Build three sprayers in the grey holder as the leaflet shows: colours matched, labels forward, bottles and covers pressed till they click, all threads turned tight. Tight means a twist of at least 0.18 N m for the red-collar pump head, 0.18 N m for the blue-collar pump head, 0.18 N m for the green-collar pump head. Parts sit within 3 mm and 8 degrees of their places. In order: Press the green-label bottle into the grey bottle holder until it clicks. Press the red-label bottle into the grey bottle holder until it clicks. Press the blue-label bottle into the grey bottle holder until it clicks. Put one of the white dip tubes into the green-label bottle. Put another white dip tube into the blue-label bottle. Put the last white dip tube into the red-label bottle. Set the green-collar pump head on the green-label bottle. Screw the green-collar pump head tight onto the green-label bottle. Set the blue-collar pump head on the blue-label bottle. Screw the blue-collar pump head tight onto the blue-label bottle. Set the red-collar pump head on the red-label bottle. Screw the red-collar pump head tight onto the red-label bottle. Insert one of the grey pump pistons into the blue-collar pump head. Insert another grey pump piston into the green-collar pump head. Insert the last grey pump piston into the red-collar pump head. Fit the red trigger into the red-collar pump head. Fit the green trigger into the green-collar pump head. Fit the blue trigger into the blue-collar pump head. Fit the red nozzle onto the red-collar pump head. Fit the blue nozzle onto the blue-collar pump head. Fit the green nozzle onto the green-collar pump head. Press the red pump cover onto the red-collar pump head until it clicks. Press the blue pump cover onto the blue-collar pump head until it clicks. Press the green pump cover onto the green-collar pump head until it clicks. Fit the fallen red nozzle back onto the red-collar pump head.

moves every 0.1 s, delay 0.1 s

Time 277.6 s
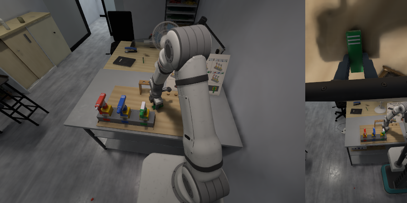C551 R507673376500600500539500408024e523538323

R495454484499484501500
R493446476498476502500
R491442471498471502500
R491440469498469503500
R490440469499469503500
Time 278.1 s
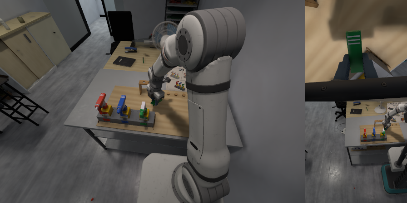C551 R504647366498600498569500428024e528524300

R486443467500468504500
R479449465500467506500
R472462467500469507500
R470477472500473507500
R477496481500482505500
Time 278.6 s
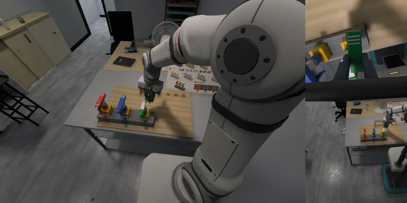C551 R494623350490599496596509475024e533517279

R487508490499491503500
R496510497
hold
R500500500
hold
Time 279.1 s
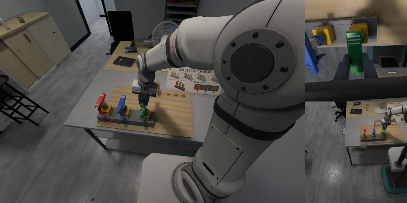C551 R489624346487599494598512487024e533517279

hold
hold
R500503500501500500500
R501507500502501499500
R501508500
